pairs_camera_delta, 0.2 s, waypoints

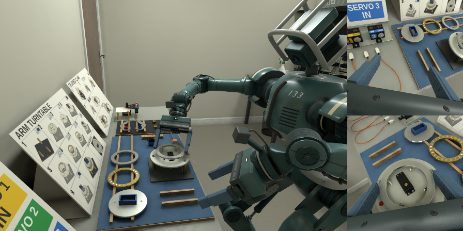R -10 116 807, -19 86 -48, -97 -10 20, 103. L 81 160 496, -74 49 47, 35 -32 88, 91. Base. Camera 495, 3 -93 -36

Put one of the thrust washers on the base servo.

R: position x=+0 y=+5 z=+2 rotation rx=-0.1 ry=+0.0 rz=+0.0 grip=-10 | L: position x=+0 y=+0 z=+0 | base forward=+0 left=+0 turn_left=+0.0
